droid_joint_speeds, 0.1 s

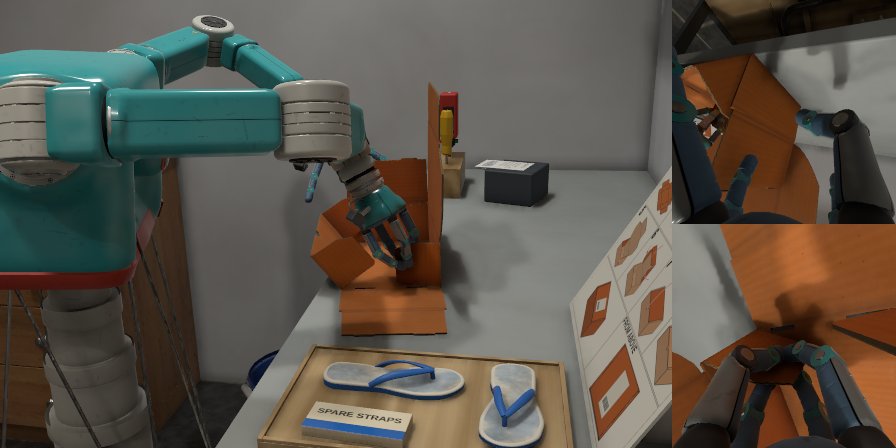R joints 93 23 -89 87 64 -85 -19, 530 -56 41, 41 -23 -88, -20 92 -33, 1, tips 0 -7 122, 7 0 122, 0 7 123, -7 0 122. L joints 86 83 -95 119 91 -24 -28, 491 234 104, 41 -54 -74, -3 80 -60, 58, tips 0 23 123, 98 0 107, 0 -48 123, -81 0 119. Torso joints 309. Base. Camera 310 -1129 447, 10 95 -30, 99 -11 -4

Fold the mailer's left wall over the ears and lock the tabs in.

[0.00, 0.00, 0.00, 0.01, 0.00, 0.00, 0.00, 1.00, 0.000, 0.000, 0.000, 0.000, 0.000, 0.000, 0.000, 0.000, 0.000, 0.000, 0.000, 0.000, -0.27, -0.24, 0.28, 0.40, -2.09, -0.39, 2.04, 0.54, 0.000, 0.000, 0.000, 0.000, 0.000, 0.000, 0.000, 0.000, 0.000, 0.000, 0.000, 0.000, 0.000, 0.000, 0.000, 0.00]
